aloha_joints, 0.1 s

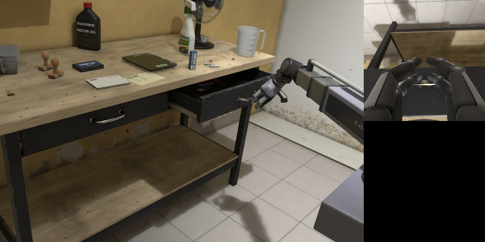R joints 35 88 93 20 -64 -129, 723 -377 34, 53 0 -85, 0 100 0, 7, tips 18 -12 146, 18 12 147, -18 12 147, -18 -12 146. Torso joints 660. Camera -59 961 645, 61 -66 -44, -70 -71 9
[0.606, 0.088, 0.093, 0.340, -1.122, -2.252, 0.06, 0.018, -0.012, 0.146, 0.018, 0.012, 0.147, -0.018, 0.012, 0.147, -0.018, -0.012, 0.146, 0.660]

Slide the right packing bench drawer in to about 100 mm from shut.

[0.581, 0.100, 0.106, 0.329, -1.113, -2.225, 0.06, 0.018, -0.012, 0.146, 0.018, 0.012, 0.146, -0.018, 0.012, 0.146, -0.018, -0.012, 0.147, 0.660]
